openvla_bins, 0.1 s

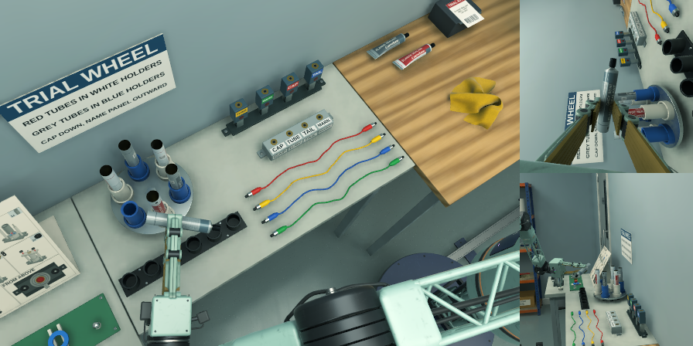R -200 125 1019, -3 -92 38, -27 37 89, 29. Base. Camera 2099, 4 -39 -92

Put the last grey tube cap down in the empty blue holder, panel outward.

116 127 126 126 93 132 41 128 128 128
